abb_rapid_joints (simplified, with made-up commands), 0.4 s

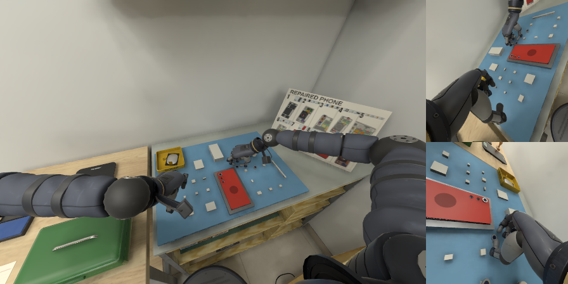R joints 80 61 -103 95 113 -36 -48, 522 -240 898, 2 5 -100, 43 90 5, 8, tips 17 31 106, 18 63 108, 6 44 74, -9 40 66, -21 39 59. L joints 86 36 -94 141 47 -79 78, 369 32 1014, 0 0 -100, -86 51 0, 28, tips 16 -17 107, 16 -77 107, 6 -43 74, -10 -40 66, -21 -39 60. Torso joints 742. Base. Camera 131 -20 1459, 71 -18 -68, -24 -97 0
T_ROB_R: MoveAbsJ [79.6,60.9,-103.2,95.2,113.2,-36.2,-47.7], v10, fine, tool0;
T_ROB_R: g_MoveTo 8.0;
T_ROB_R: Set_thumb [17.2,30.5,106.4];
T_ROB_R: Set_index [17.6,63.5,108.2];
T_ROB_R: Set_middle [6.1,43.5,74.4];
T_ROB_R: Set_ring [-9.5,39.9,65.5];
T_ROB_R: Set_little [-21.1,39.3,59.5];
T_ROB_L: MoveAbsJ [86.1,36.3,-94.4,140.8,46.8,-78.7,78.1], v10, fine, tool0;
T_ROB_L: g_MoveTo 28.1;
T_ROB_L: Set_thumb [16.4,-17.0,106.5];
T_ROB_L: Set_index [16.3,-76.6,107.4];
T_ROB_L: Set_middle [6.0,-43.5,74.4];
T_ROB_L: Set_ring [-10.0,-40.1,66.0];
T_ROB_L: Set_little [-21.1,-38.9,59.9];
Set_torso [741.6];
Set_base [0.0,0.0,0.0];

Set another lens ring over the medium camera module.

T_ROB_R: MoveAbsJ [78.2,60.4,-103.0,94.4,113.4,-35.3,-48.7], v30, fine, tool0;
T_ROB_R: g_MoveTo 8.1;
T_ROB_R: Set_thumb [17.2,30.3,106.5];
T_ROB_R: Set_index [17.3,63.5,108.1];
T_ROB_R: Set_middle [6.0,43.5,74.5];
T_ROB_R: Set_ring [-9.5,40.0,65.0];
T_ROB_R: Set_little [-20.6,39.3,59.3];
T_ROB_L: g_MoveTo 27.9;
T_ROB_L: Set_thumb [16.2,-17.0,106.2];
T_ROB_L: Set_index [16.4,-76.5,107.3];
T_ROB_L: Set_middle [5.9,-44.0,74.0];
T_ROB_L: Set_ring [-10.0,-40.9,65.1];
T_ROB_L: Set_little [-20.7,-38.8,60.0];
